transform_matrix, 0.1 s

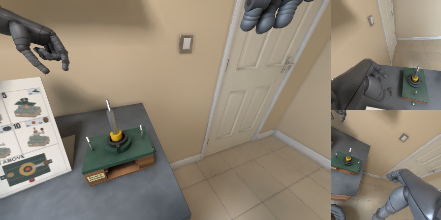R 304 -88 386, -3 0 -100, 100 0 -3, 96, tips 15 -12 123, 21 106 124, 4 106 125, -13 107 122, -28 104 102. L 549 294 299, -25 -32 -91, -79 61 0, 15, tips 15 -26 125, 15 -68 126, 6 -44 74, -10 -40 66, -21 -39 60. Base. Head 0 17. Camera 215 1 367, 86 0 -52, 0 -100 0
right matrix: 0.000 1.000 -0.026 0.304 1.000 0.000 -0.001 -0.088 -0.001 -0.026 -1.000 0.386; gripper: 0.096; thumb: 0.015 -0.012 0.123; index: 0.021 0.106 0.124; middle: 0.004 0.106 0.125; ring: -0.013 0.107 0.122; little: -0.028 0.104 0.102
left matrix: -0.554 -0.793 -0.252 0.549 -0.724 0.609 -0.324 0.294 0.411 0.003 -0.912 0.299; gripper: 0.015; thumb: 0.015 -0.026 0.125; index: 0.015 -0.068 0.126; middle: 0.006 -0.044 0.074; ring: -0.010 -0.040 0.066; little: -0.021 -0.039 0.060
base: 0.000 0.000 0.000
head: -0.001 0.297

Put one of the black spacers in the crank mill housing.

right matrix: 0.000 1.000 -0.026 0.304 1.000 0.000 -0.001 -0.087 -0.001 -0.026 -1.000 0.386
left matrix: -0.421 -0.888 -0.187 0.558 -0.817 0.460 -0.347 0.333 0.395 0.007 -0.919 0.299; thumb: 0.015 -0.025 0.125; little: -0.021 -0.039 0.059
head: 0.000 0.299
